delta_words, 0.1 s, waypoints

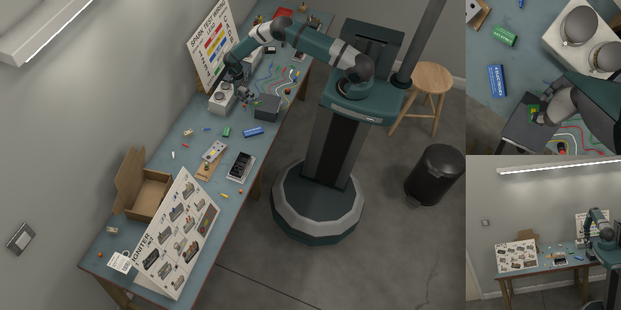R 86 1523 1395, 77 50 -41, -45 87 22, 19, tips 15 23 124, 16 71 126, 6 43 74. Base. Camera 1614, 0 82 57, 100 0 0

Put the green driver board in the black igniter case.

R right 15 down 9 near 6 tipaway 0 close 1t500500500i500499500m500500499 B501500500
